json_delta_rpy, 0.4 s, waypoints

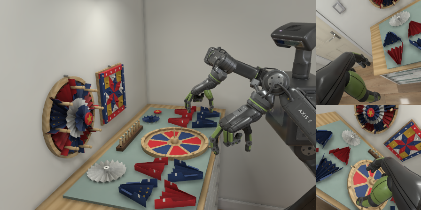R 424 13 1108, 0 0 -100, 99 -14 0, 76, tips 15 1 124, 24 90 125, 6 94 125, -10 40 66, -22 39 60. L 364 398 1126, -1 0 -100, -100 -9 1, 76, tips 15 -1 124, 24 -90 125, 6 -94 125, -10 -40 66, -22 -39 60. Base. Camera 525 1134 1511, 7 -95 -32, -100 -6 -3

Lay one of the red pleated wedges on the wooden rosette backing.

{"right": {"position": {"x": 1.0, "y": -101.5, "z": -28.3}, "rotation": {"roll": 0.1, "pitch": -0.1, "yaw": -12.9}, "grip": 0.42, "thumb": {"thumb_x": 0.1, "thumb_y": 19.3, "thumb_z": 0.0}, "index": {"index_x": 0.0, "index_y": -19.4, "index_z": 0.2}, "middle": {"middle_x": 0.0, "middle_y": -20.2, "middle_z": 0.0}, "ring": {"ring_x": -0.1, "ring_y": 0.1, "ring_z": 0.7}, "little": {"little_x": 0.0, "little_y": 0.1, "little_z": -0.1}}, "left": {"position": {"x": 40.7, "y": -38.7, "z": -30.6}, "rotation": {"roll": 0.2, "pitch": 0.0, "yaw": 8.5}, "grip": 0.42, "thumb": {"thumb_x": 0.1, "thumb_y": -19.3, "thumb_z": 0.0}, "index": {"index_x": 0.0, "index_y": 19.4, "index_z": 0.2}, "middle": {"middle_x": 0.0, "middle_y": 20.2, "middle_z": 0.0}, "ring": {"ring_x": -0.1, "ring_y": -0.5, "ring_z": 0.2}, "little": {"little_x": 0.4, "little_y": -0.1, "little_z": -0.3}}}
